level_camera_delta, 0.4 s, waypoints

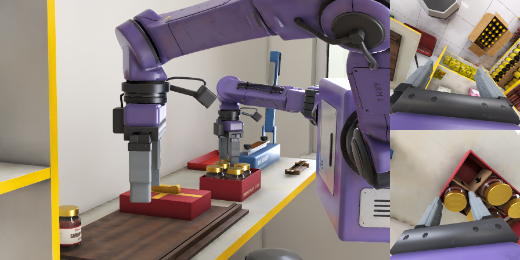R 106 365 1944, 0 100 0, 39 0 -92, 60. L -70 215 934, 0 100 0, -7 0 -100, 94. Base. Camera 1290, 0 14 99, 100 -1 0

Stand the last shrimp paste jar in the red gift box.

R500486500500500500508 L500500500 B500500500
